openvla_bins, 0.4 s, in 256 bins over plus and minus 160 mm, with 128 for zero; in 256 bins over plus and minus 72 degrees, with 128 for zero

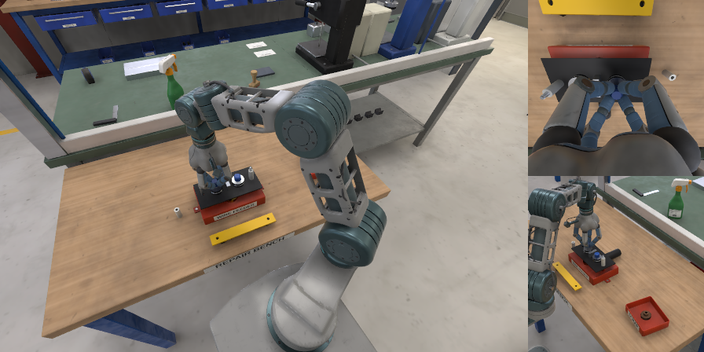R -154 13 733, 0 65 76, -93 -27 23, 15, tips 0 -16 157, 18 0 157, 0 18 157, -17 0 156. Base. Camera 688, 0 -65 -76

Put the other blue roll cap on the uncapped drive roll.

128 130 131 128 128 128 1 128 130 126 124 128 124 128 124 124 132 128 124 128 128 128
